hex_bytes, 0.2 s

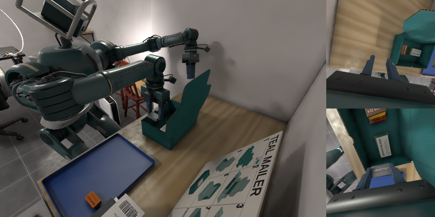R -28 380 516, -1 100 -1, 77 0 -64, 50. L 157 327 792, 7 94 -33, -61 -22 -76, 34. Base. Camera 512, 1 56 83, 100 -1 0

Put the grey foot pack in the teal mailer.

AC789382880D80A7D3A2D800800800800800800B1D800800800
